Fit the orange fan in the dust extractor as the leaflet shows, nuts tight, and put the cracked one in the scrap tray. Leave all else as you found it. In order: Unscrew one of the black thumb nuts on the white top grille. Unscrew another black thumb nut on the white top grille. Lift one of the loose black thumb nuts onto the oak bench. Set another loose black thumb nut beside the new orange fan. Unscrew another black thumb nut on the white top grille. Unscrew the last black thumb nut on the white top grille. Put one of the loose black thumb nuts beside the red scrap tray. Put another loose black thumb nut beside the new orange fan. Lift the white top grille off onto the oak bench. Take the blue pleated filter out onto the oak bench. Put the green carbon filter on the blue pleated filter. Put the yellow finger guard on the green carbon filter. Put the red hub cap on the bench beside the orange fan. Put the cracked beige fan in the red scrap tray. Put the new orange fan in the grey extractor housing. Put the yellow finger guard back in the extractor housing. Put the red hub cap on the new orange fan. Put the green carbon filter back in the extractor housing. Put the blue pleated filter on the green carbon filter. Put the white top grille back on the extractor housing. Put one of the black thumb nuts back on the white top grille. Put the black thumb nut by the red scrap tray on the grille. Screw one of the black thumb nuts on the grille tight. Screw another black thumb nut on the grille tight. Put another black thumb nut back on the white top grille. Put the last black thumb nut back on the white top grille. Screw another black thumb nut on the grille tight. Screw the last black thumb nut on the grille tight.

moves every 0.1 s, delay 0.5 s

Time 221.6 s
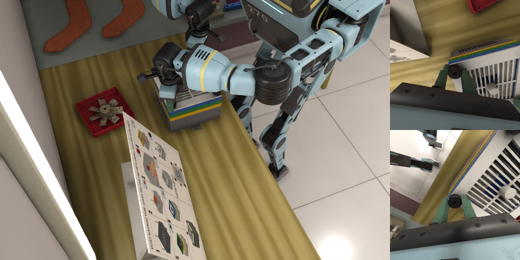C554 R511777529500600500454500411030e458726584 L489778475501600499524500597030e560717448

hold
R500500500500526500500 L500499499501526501500e502498498
R500500500500548500500 L500499499501547501500
R500500500500545500500 L500499499501544501500
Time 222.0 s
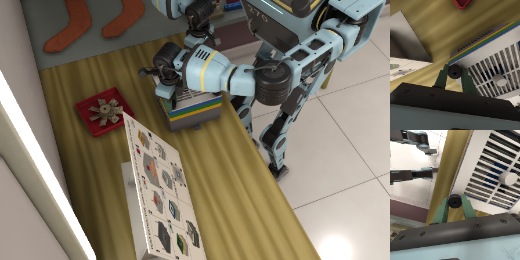C554 R511777529500600500442500419030e458725584 L489778475501600499539500592030e560717448

R500500500500530500500 L500499499501530501500
R500500500500517500500 L500499499500517500500
hold
L500499499500505500500
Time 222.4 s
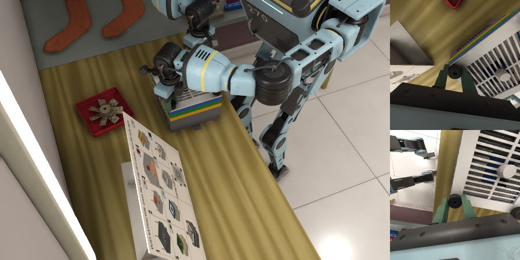C554 R511777529500600500425500434030e458725584 L489778475500600499559500581030e560717447

hold
hold
hold
hold
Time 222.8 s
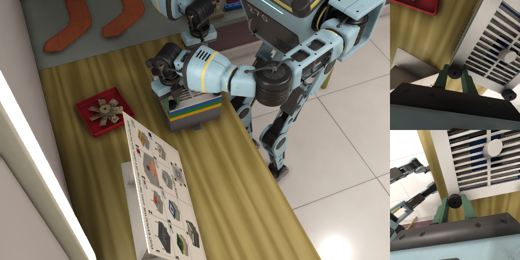C554 R511777529500600500407500463030e458727585 L489778475500600500582500557030e560718447

R500501501
hold
hold
R500501501500502500518 L500499499500502500518
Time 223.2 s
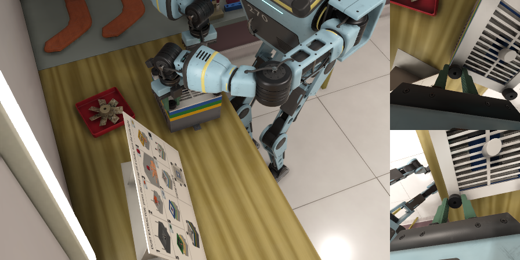C554 R511777529500600500407500464030e458727585 L489778475500600500583500556030e560718447

hold
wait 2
R500495500 L500496500
R500487500 L500489500
R496476501 L501478497e502485498
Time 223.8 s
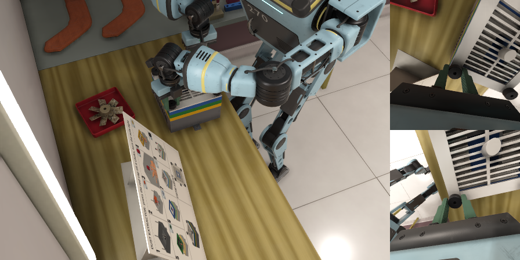C554 R511777529500600500406500465035e458727585 L489778475500600500583500555030e560718447

R491466505 L503468493e505479496
R484461510501500500532 L506462487500500500532
R476462515 L509461479
R471466518 L511464474
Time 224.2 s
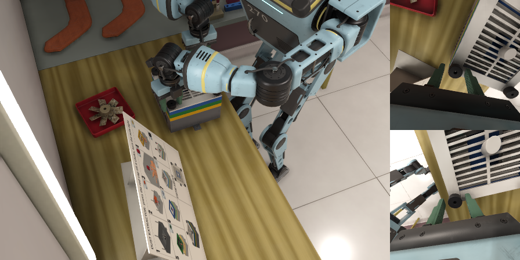C554 R511776529500600500406500466048e458726585 L489777475500600500584500554048e560717447

R470469518 L511467473
R475474515 L509473477
R482482511 L506481483
R489490506 L504490490
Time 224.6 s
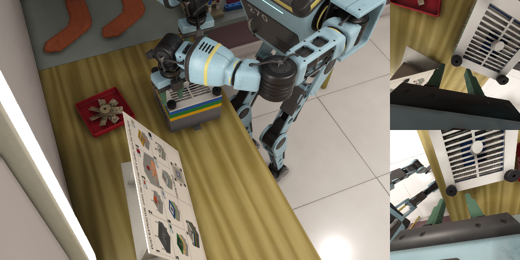C554 R508763532500600500406500466050e457719589 L490765472500600500584500554052e562710445

R495496502
L500499499499500500500
R500500500 L500500500
hold
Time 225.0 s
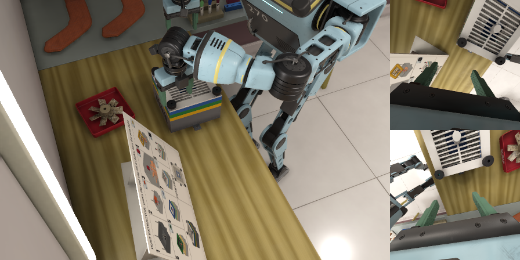C554 R496750539501600500406500466080e456713603 L495751461500600501584500554080e568704441

hold
hold
hold
hold
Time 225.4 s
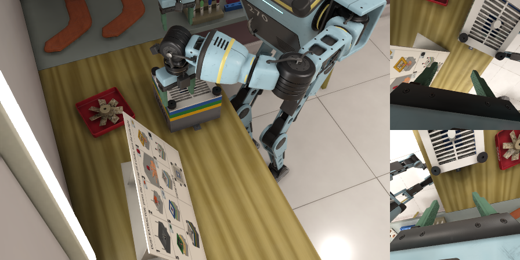C554 R493747541500600500406500466080e457712606 L496748459500600500584500554080e569703440

hold
hold
hold
hold
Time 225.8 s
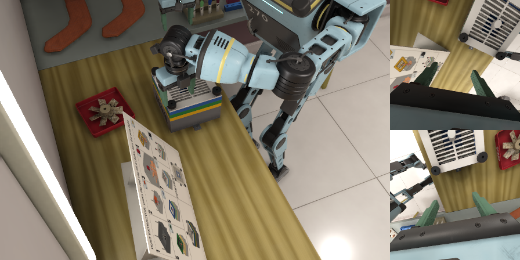C554 R493747541500600500406500466080e457712606 L496748459500600500584500554080e569703440

hold
hold
hold
hold
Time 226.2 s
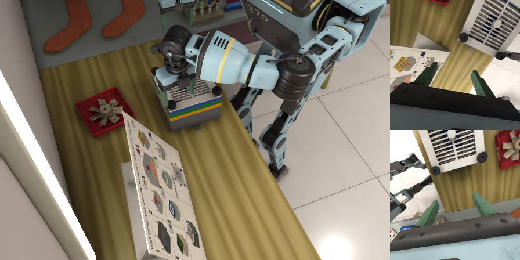C554 R493747541500600500406500466080e457712606 L496748459500600500584500554080e569703440

done
